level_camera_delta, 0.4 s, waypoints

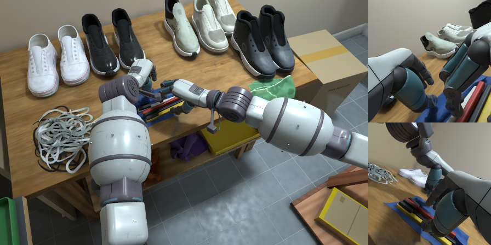R -44 688 543, -53 82 24, -66 -57 49, 35, tips 21 30 153, 30 85 154, 6 86 154. L -110 679 628, 14 92 36, -4 36 -93, 25, tips 22 -35 153, 30 -81 154, 6 -81 154. Base. Camera 1495, 1 83 56, 100 -1 0

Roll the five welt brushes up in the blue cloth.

R500505500500500500501t500500500i500500500m500501500 L500505499500500500501t500500500i500500500m500500500
